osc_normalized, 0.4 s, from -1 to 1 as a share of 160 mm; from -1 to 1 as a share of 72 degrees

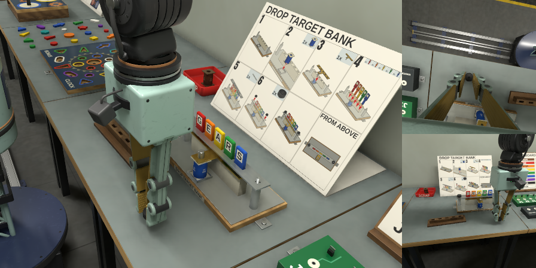R 276 -773 52, 0 -1 -100, -6 100 -1, 25. Base. Camera 81 -1218 506, 45 71 -54, 86 -51 6

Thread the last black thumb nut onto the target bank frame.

[0.345, -0.101, 0.238, 0.001, -0.002, 0.352, 1.00, 0.000, 0.000, 0.000]
